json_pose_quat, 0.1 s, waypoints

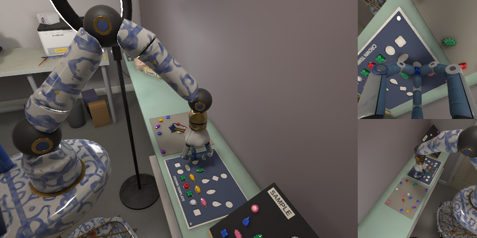R 464 -214 872, -1 0 -100, 100 -5 -1, 13, tips 0 -15 132, 12 7 132, -13 7 132. Base. Camera 43 -568 1467, 55 58 -60, 73 -68 1
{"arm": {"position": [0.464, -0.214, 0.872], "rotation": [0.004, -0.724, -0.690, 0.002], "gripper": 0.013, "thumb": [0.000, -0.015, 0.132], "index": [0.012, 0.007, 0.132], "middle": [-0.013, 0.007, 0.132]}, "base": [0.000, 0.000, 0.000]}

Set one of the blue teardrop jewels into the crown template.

{"arm": {"position": [0.464, -0.218, 0.871], "rotation": [0.003, -0.733, -0.680, 0.002], "gripper": 0.000, "thumb": [0.000, -0.012, 0.130], "index": [0.008, 0.005, 0.130], "middle": [-0.009, 0.005, 0.130]}}
